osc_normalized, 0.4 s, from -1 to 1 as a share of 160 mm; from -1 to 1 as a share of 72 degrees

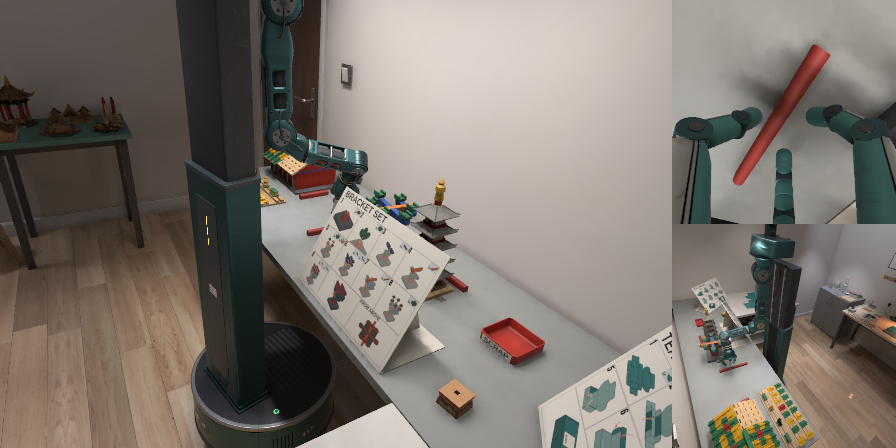R 310 -45 44, 0 0 -100, -26 -97 0, 51, tips 0 -34 152, 29 17 153, -29 17 153. Base. Camera -648 -1053 729, 60 66 -45, 75 -66 5

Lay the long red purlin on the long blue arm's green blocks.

[-0.004, 0.002, -0.145, 0.000, 0.000, 0.000, 0.31, 0.000, 0.000, 0.000, 0.000, 0.000, 0.000, 0.000, 0.000, 0.000, 0.000, 0.000, 0.000]
